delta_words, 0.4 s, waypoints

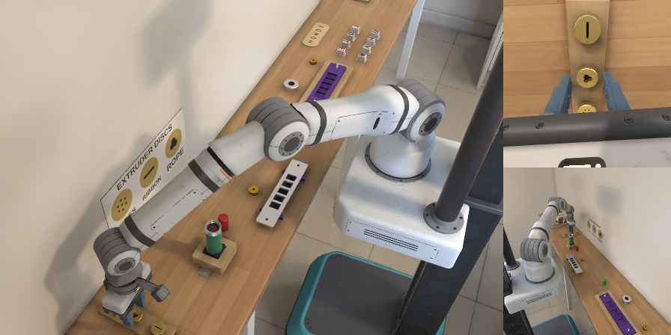R -234 1061 575, 0 100 -1, -39 -1 -92, 39. Base. Camera 1102, 1 73 69, 100 -2 0

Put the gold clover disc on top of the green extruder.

R down 6 tipaway 0 B500500500
